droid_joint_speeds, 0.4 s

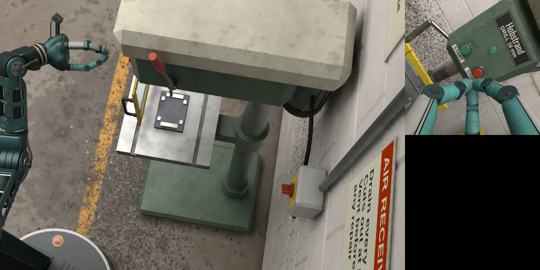R joints -113 52 78 -43 -77 105, 44 638 1328, 86 49 -10, 47 -72 50, 1, tips 0 -9 153, 7 4 154, -7 4 154. Torso joints 797. Camera 595 87 2753, -13 31 -94, 89 46 3

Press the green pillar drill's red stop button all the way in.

[0.16, -0.03, 0.03, 0.13, 0.08, -0.10, 1.00, 0.000, 0.011, -0.004, -0.014, -0.005, -0.007, 0.014, -0.005, -0.007, 0.000]
